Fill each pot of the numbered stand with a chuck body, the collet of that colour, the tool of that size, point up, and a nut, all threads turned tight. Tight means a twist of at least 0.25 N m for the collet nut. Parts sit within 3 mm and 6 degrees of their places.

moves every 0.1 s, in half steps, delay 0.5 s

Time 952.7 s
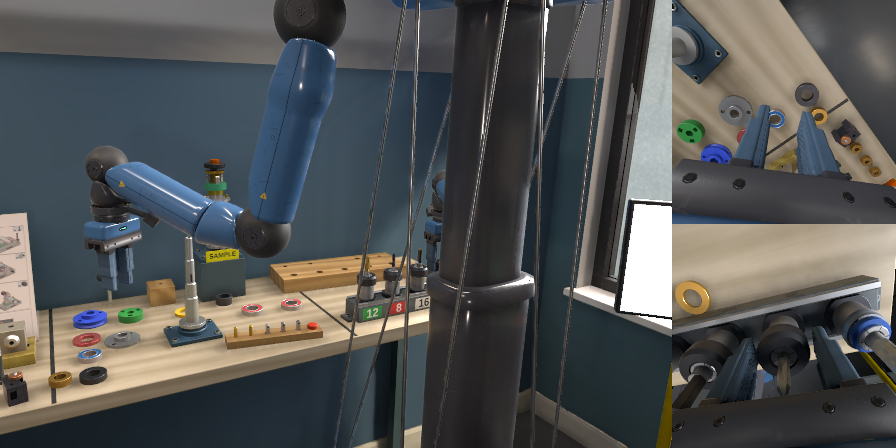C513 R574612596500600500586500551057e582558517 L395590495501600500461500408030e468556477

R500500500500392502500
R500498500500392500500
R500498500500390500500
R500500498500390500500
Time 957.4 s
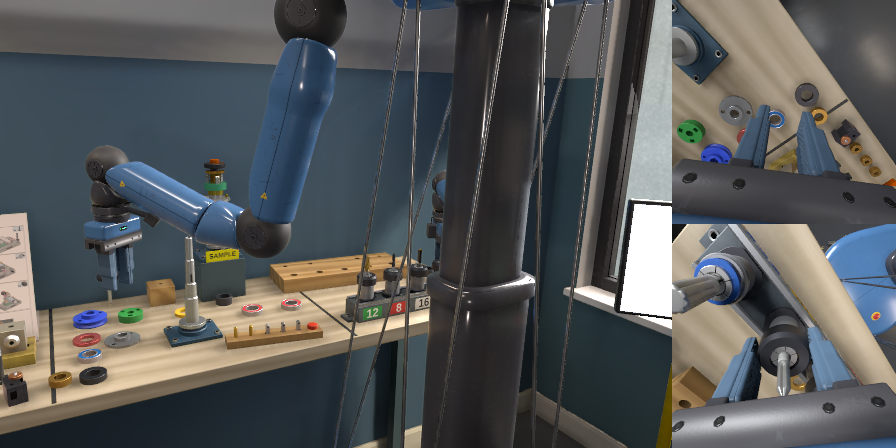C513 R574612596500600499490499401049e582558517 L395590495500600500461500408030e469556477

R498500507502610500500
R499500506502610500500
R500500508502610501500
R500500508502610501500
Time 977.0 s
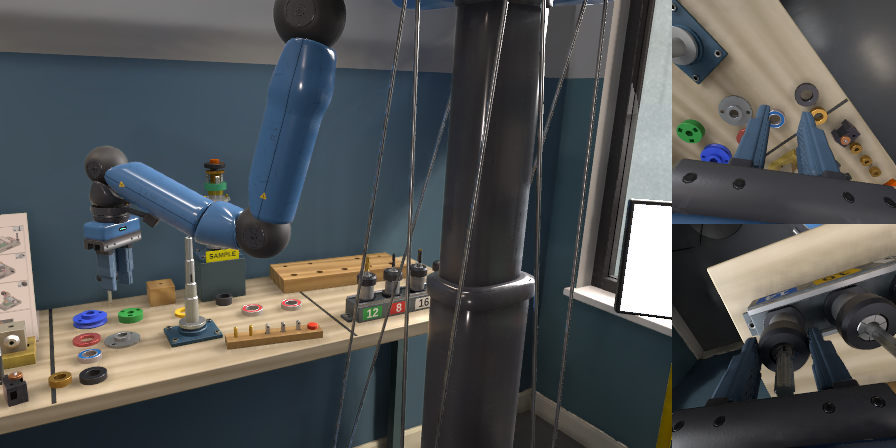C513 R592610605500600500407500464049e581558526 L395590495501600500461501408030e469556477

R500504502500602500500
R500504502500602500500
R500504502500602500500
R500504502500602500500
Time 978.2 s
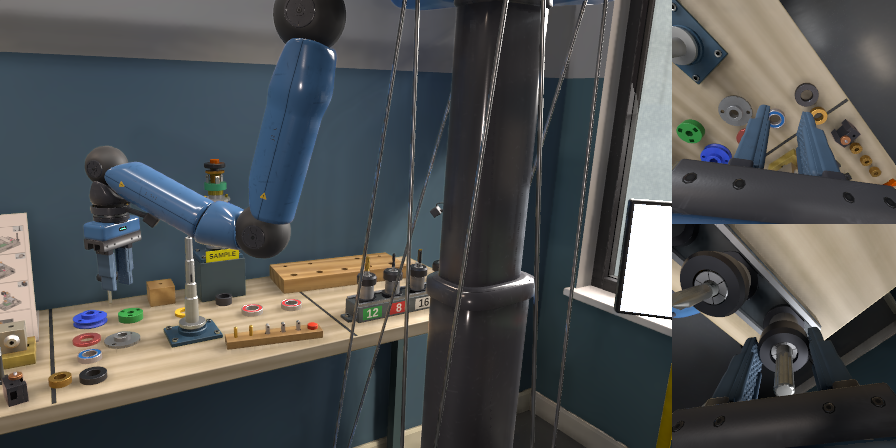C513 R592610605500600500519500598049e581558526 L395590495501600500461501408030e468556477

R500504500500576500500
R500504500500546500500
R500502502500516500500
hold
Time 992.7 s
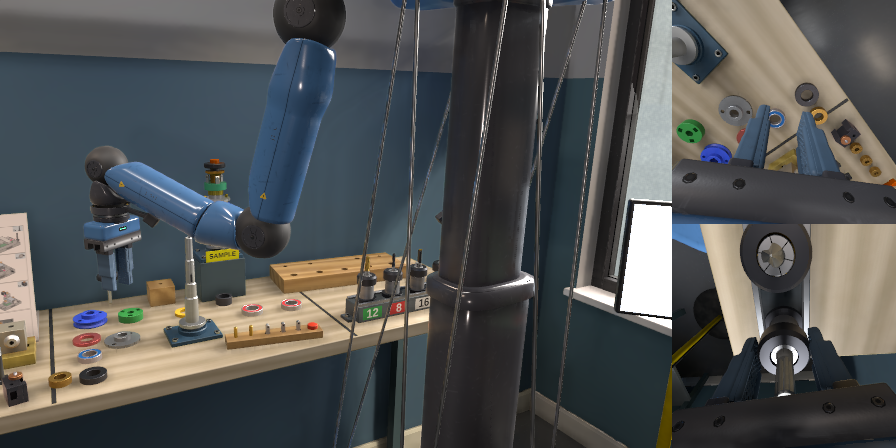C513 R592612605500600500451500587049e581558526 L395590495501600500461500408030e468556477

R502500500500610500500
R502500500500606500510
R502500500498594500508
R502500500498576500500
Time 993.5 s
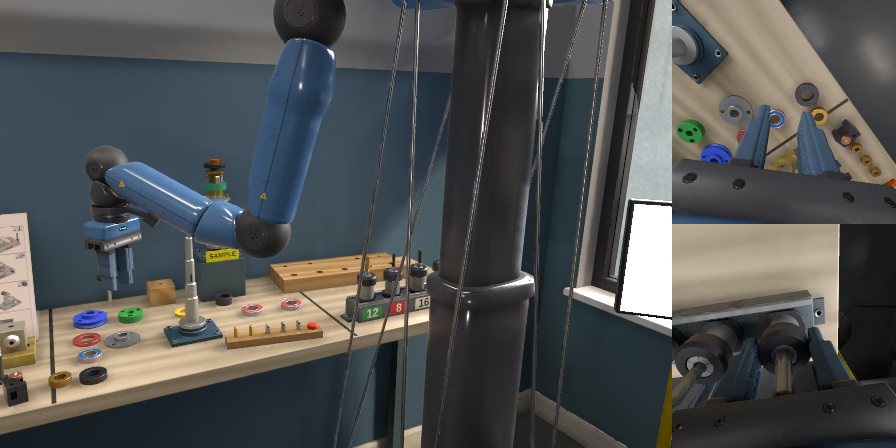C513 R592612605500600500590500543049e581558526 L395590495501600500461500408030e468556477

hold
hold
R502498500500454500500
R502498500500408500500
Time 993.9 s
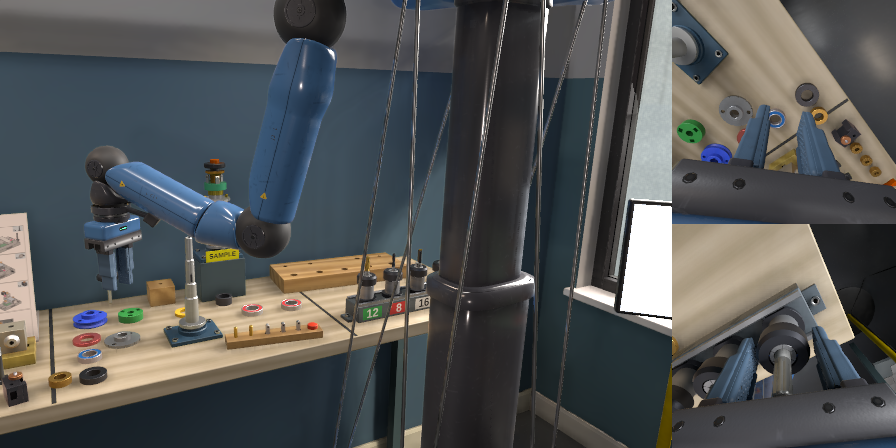C513 R592612605500600500599500515057e581558526 L395590495501600500461500408030e469556477

R500500500500392500500
R500500500500390500500
R500500500500390500500
R500500498500390500500
R500500498500390500500
R500498500500392500500
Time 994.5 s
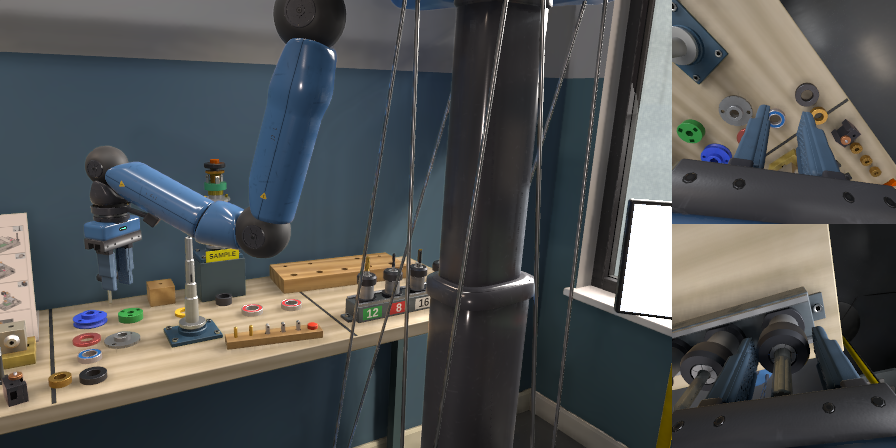C513 R592612605500600500588500548057e581558526 L395590495501600500461500408030e468556477

R500500500500392500500
R500500500500390500500
R500500500498390500500
R500500500498390500500
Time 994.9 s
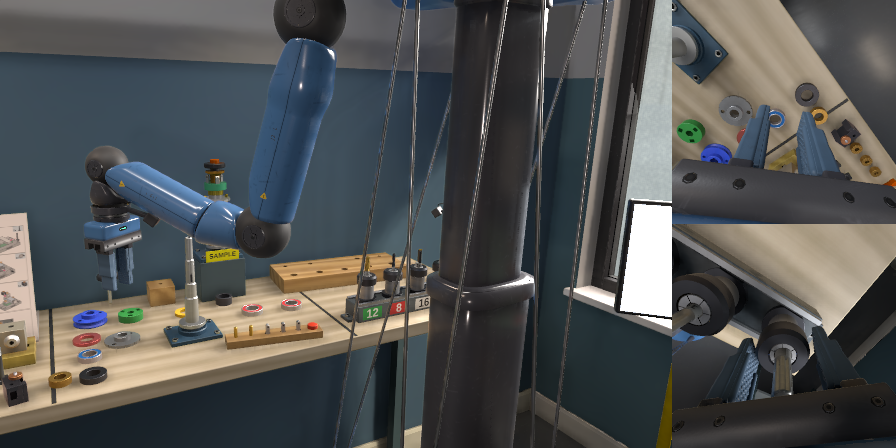C513 R592612605500600500523500597057e581558526 L395590495501600500461500408030e468556477

R500500500500392500500
R500498500500392500500
R500498500500390500500
R500500500500390500500
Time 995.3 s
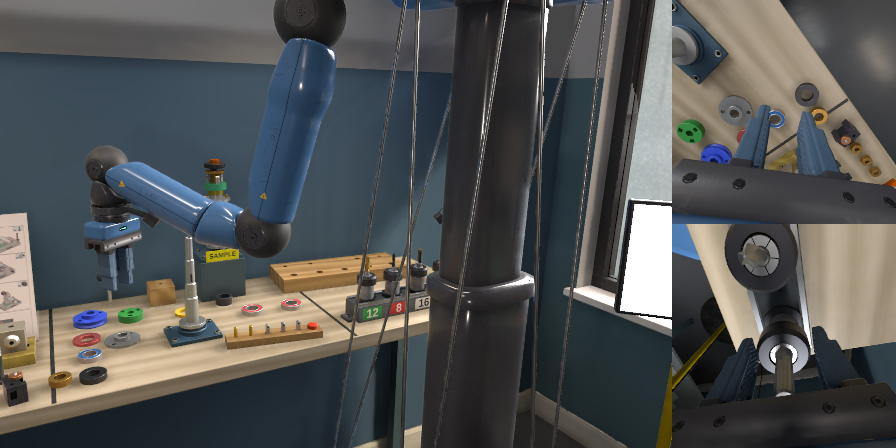C513 R592612605500600500444500583057e581558526 L395590495501600500461500408030e468556477

R500500500500392500500
R500500500500390500500
R500500500500390500500
R502500500500392500500
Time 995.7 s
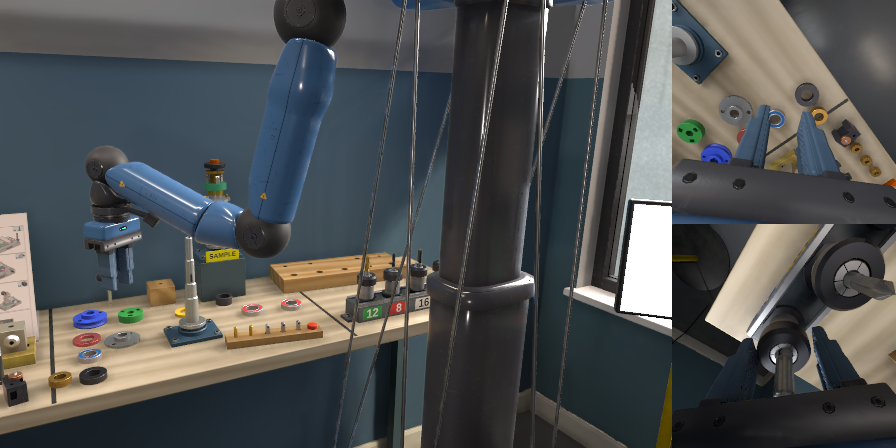C513 R592612605500600500401500514057e581558526 L395590495501600500461500408030e468556477

R502500500500392500500
R500498500500390500500
R500498500500390500500
R500500500500390500500
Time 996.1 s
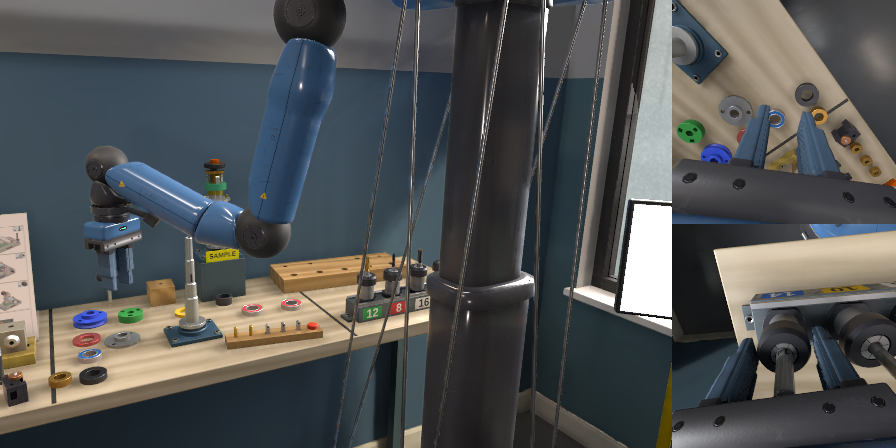C513 R592612605500600500423500436057e581558526 L395590495501600500461500408030e468556477

R500500500500390500500
R500500500500394500460
R500500500500406500460
R500500500500424500460
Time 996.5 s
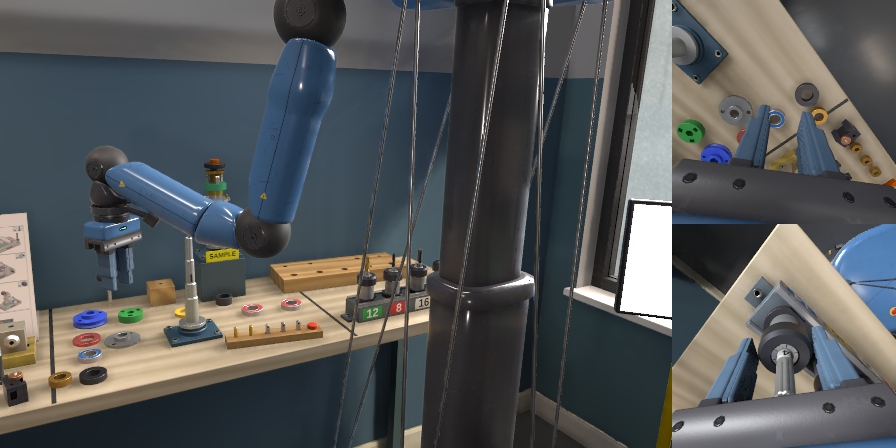C513 R592612605500600500496500400057e581558526 L395590495501600500461500408030e468556477

R500498500500456500460
R500498500500486500490
R500498500500498500490
R500498500500500500490
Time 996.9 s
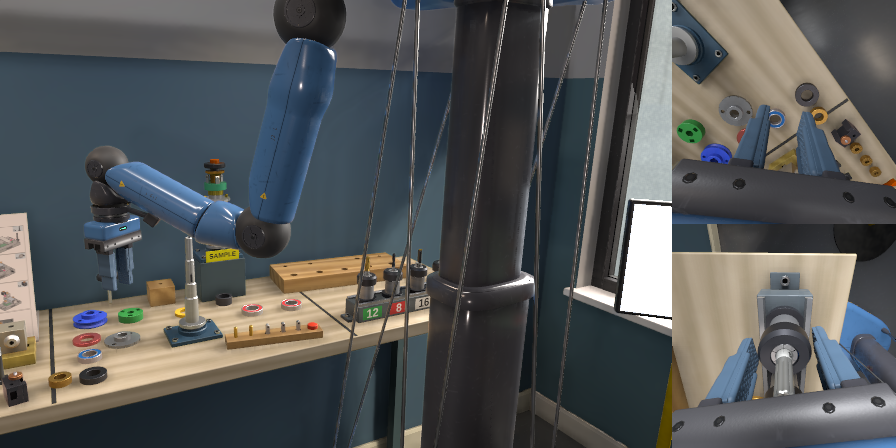C513 R592612605500600500570500429057e581558526 L395590495501600500461500408030e468556477

hold
hold
hold
hold
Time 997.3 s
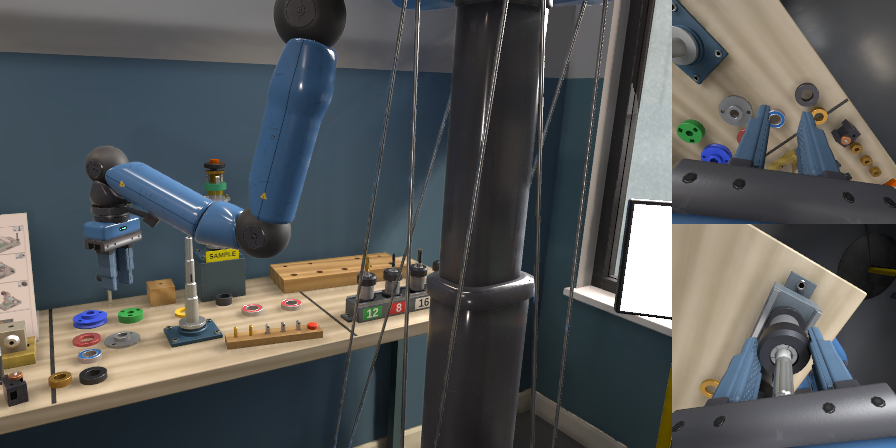C513 R592612605500600500591500459049e581558526 L395590495501600500461500408030e468556477

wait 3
R500498500500544500500
R500498500500590500500
R500498500500606500500
R500498500500606500500
R500498500500606500500
R500498500500606500500
R500498500500606500500
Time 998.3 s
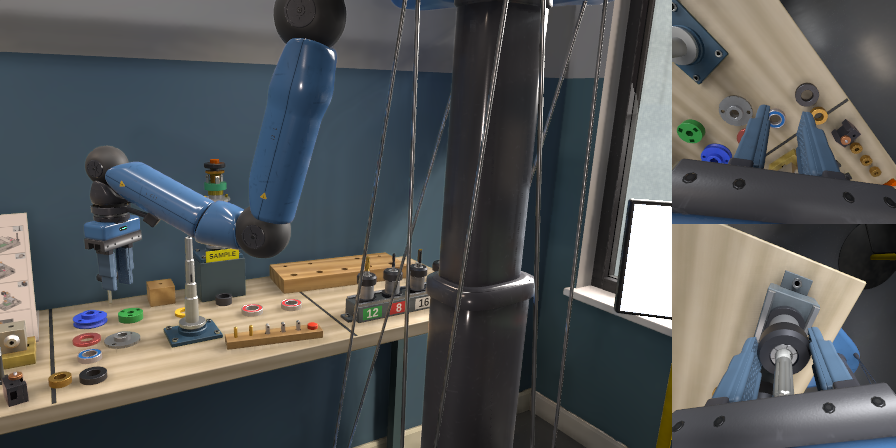C513 R592612605500600500579500439049e581558526 L395590495501600500461500408030e468556477

R500498502500606500500
R500498502500606500500
R500498502500606500500
R500498502500606500500
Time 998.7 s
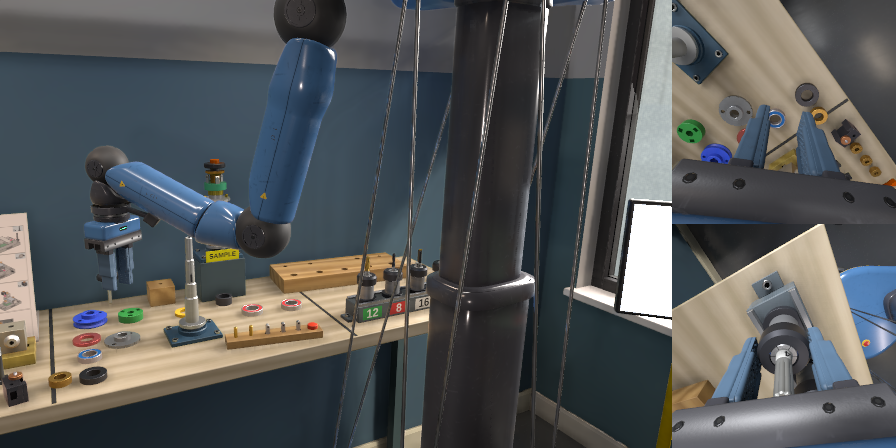C513 R592612605500600500511500401049e581558526 L395590495501600500461500408030e468556477

R500498502500606500500
R500498502500606500500
R500498502500606500500
R500498502500606500500
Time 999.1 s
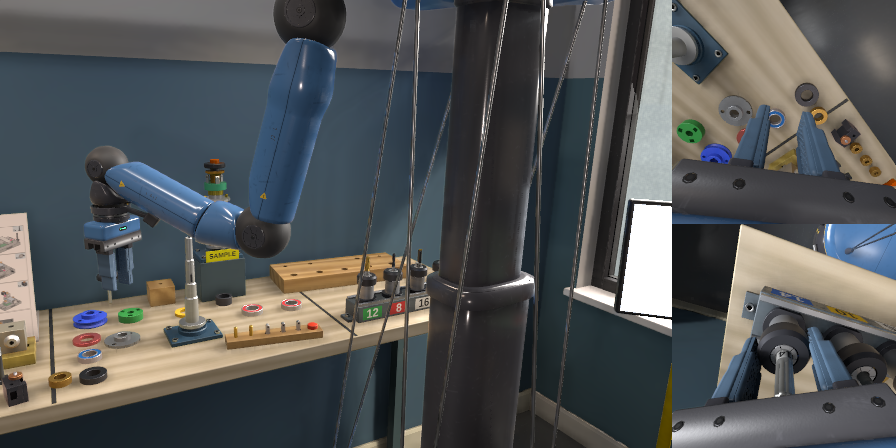C513 R592612605500600500436500423049e581558526 L395590495501600500461500408030e468556477

R500498502500606498500
R500498502500606498500
R502498501502606500500
R502498501502606500500
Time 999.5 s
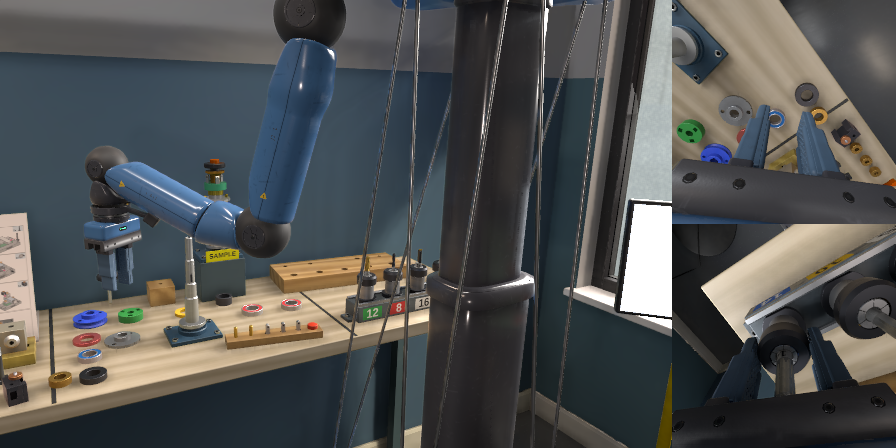C513 R592612605500600500400500493049e581558526 L395590495501600500461500408030e468556477

R502498501500608500500
R502498501500606498500
R502498501500606498500
R502498501500606500500
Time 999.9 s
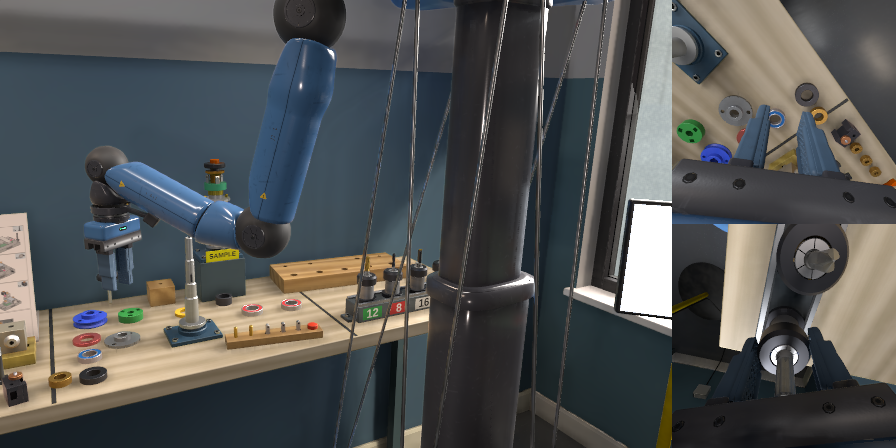C513 R592612605500600499426500567049e581558527 L395590495501600500461500408030e468556477

R502498501500604500500
R502498500500596498500
R502498500501584498500
R502498500501570498500
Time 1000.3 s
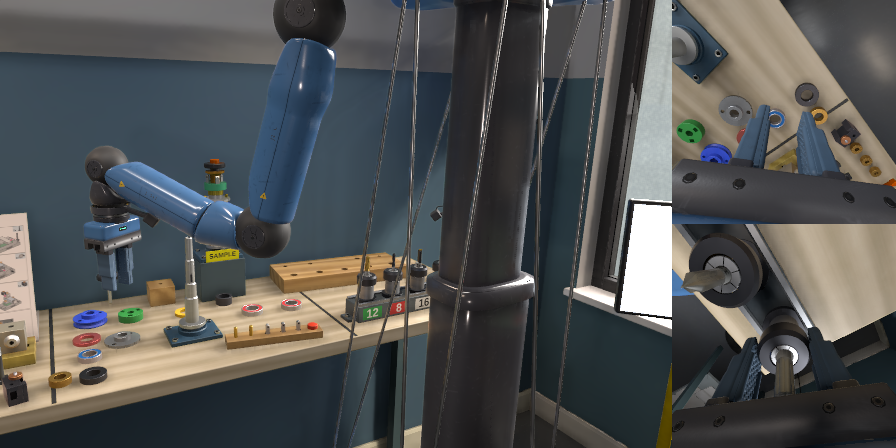C513 R592612605500600500498500600049e581558526 L395590495501600500461500408030e468556477

R500498502500556500500
R500498502500534500500
hold
hold
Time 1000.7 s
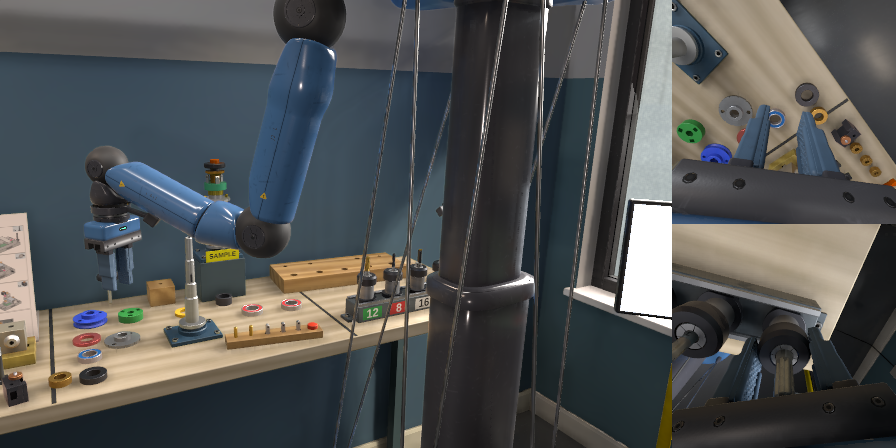C513 R592612605500600499566501575050e581558527 L395590495501600500461500408030e468556477

R502498500500506500510
R502498500500506500509
hold
hold
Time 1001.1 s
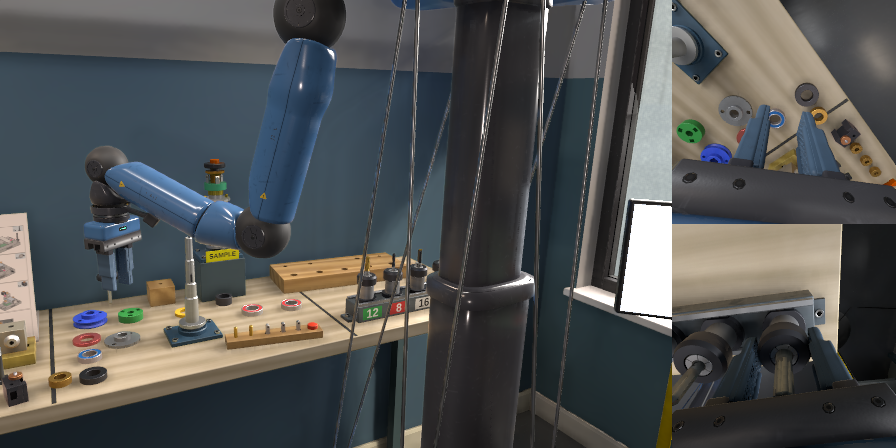C513 R592612605500600500586500552049e581558526 L395590495501600500461500408030e469556477

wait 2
R500496500
R500472500
R498444500
R500420500
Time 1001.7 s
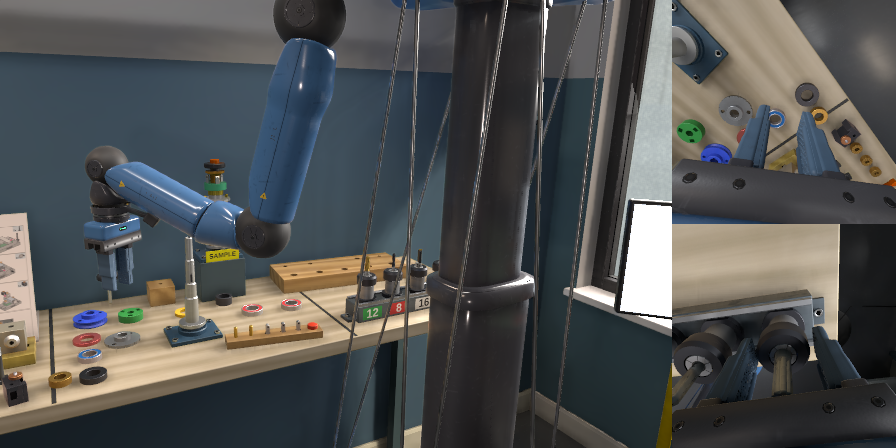C513 R592612605500600500586500550058e581558526 L395590495501600500461500408030e468556477

R498412500500498500536
R494438508500492500500
R486470518500482500500
R473488533498472500500
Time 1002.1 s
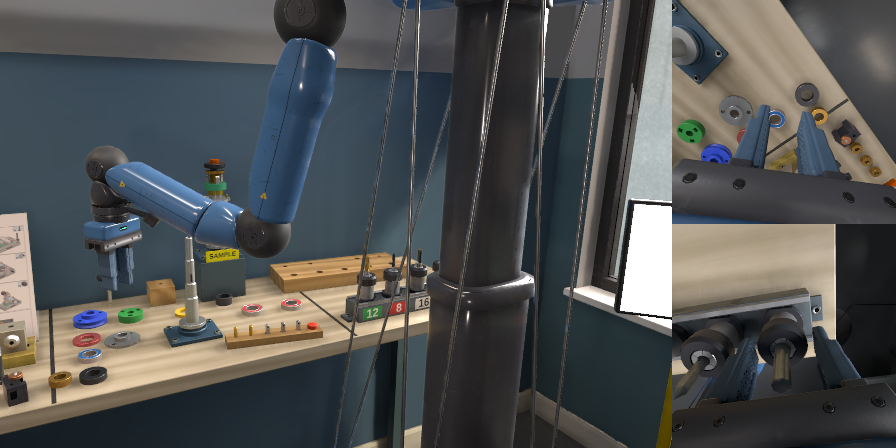C513 R592607605500600500587500549058e581558527 L395590495501600500461500408030e469556477

R463494544498466500500
R461496551500464500500
R461494551500464500500
R460490549500464500500
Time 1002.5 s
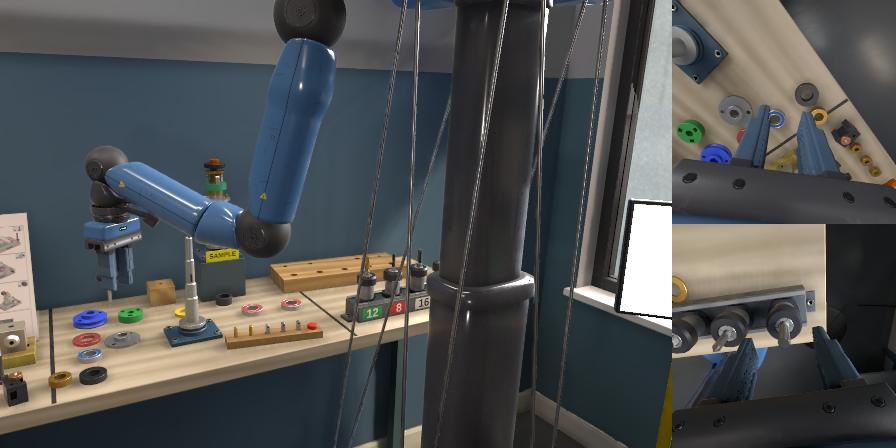C513 R591592607500600501585500553058e582558530 L395590495501600500461500408030e468556477

R460488547500466502500
R462488548500466502500
R462486548502464500500
R462484548502464500500
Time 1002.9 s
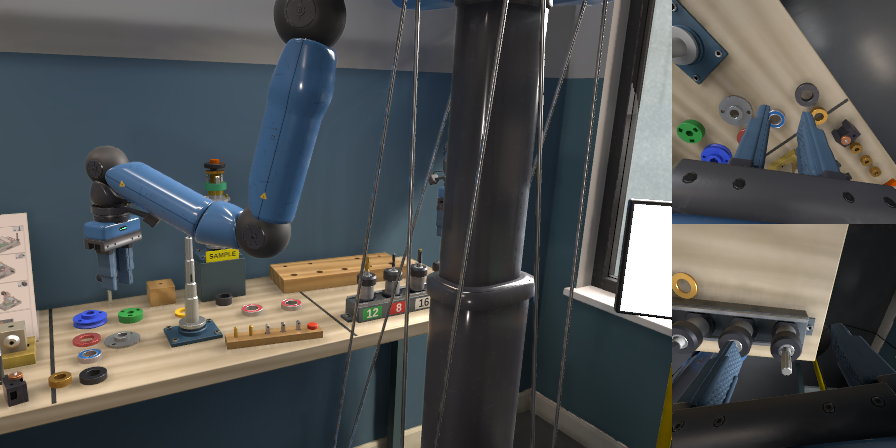C513 R583591616500600500568500573094e582558539 L395590495501600500461500408030e468556477

R462482548500464502500
R462480546500464502500
R463480544500466500500
R467480541500470500500
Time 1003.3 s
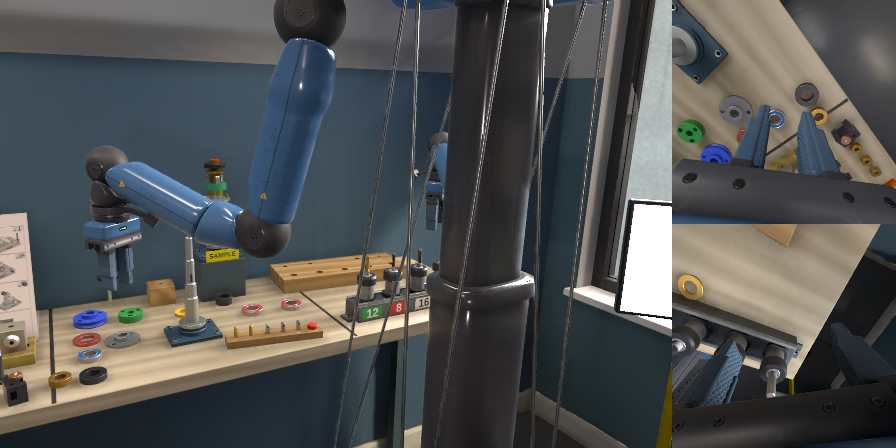C513 R574589627500600500546500589094e580555550 L395590495501600500461500408030e468556477

R471480536500472500500
R477482526500478500500
R486486518502486501500
R492494510502492501500
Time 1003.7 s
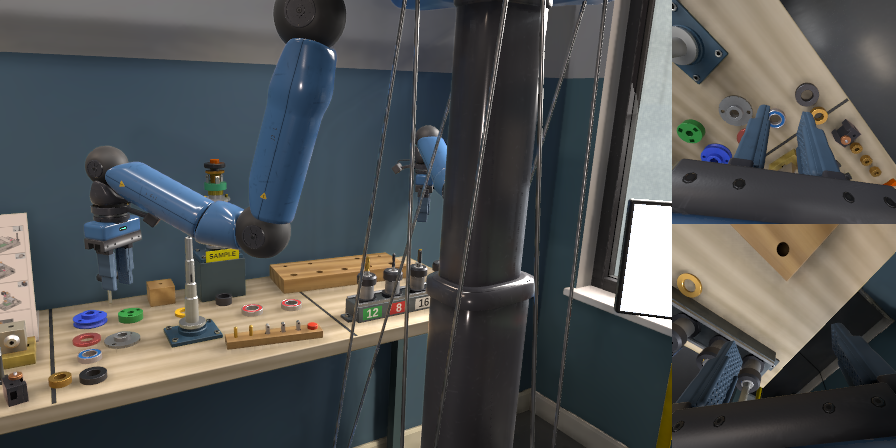C513 R566585637500600500520500598094e577552561 L395590495501600500461500408030e468556477

hold
hold
hold
hold
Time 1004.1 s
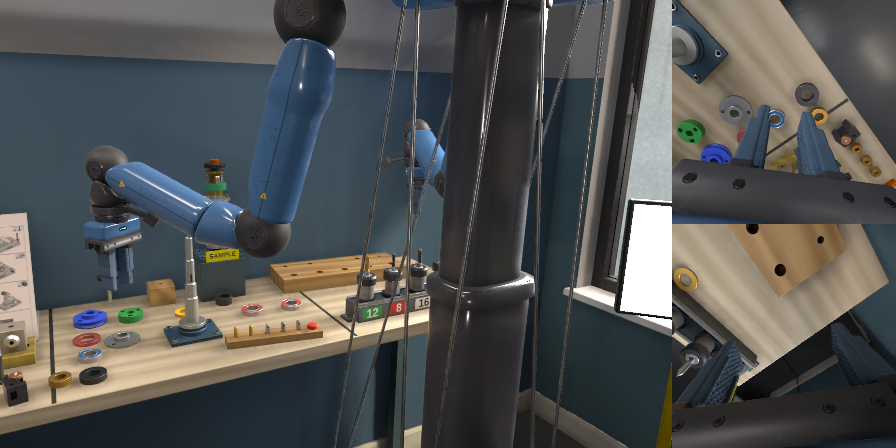C513 R560581644500600499501501600094e573548570 L395590495501600500461500408030e468556477

hold
hold
R502500500
hold
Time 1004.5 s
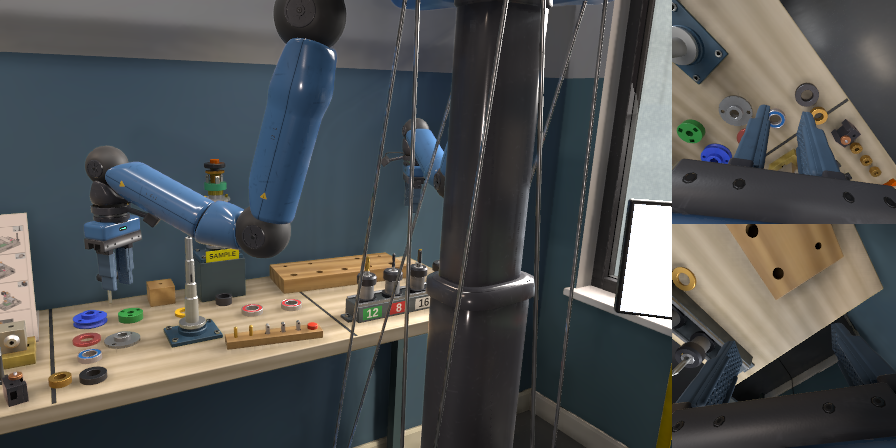C513 R559580645500600500499500600094e573547571 L395590495501600500461500408030e468556477

hold
hold
hold
hold
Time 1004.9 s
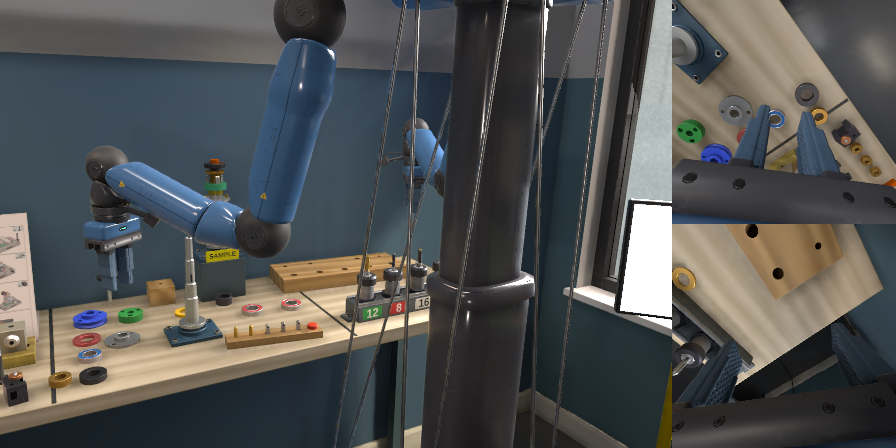C513 R559581645500600500499500600094e573547570 L395590495501600500461500408030e468556477

hold
